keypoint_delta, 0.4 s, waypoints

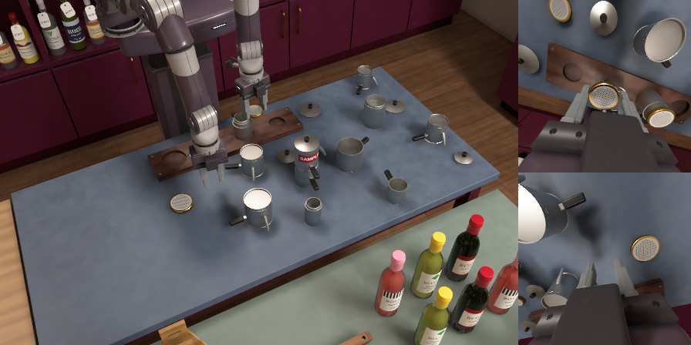R -184 1062 986, 0 100 0, -96 0 -27, 35. L -67 1025 1235, 1 100 0, -81 1 -58, 53. Base. Camera 1972, -4 73 69, 100 5 0

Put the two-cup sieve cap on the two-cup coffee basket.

R500500500 L477505484507499505491500493 B500500500
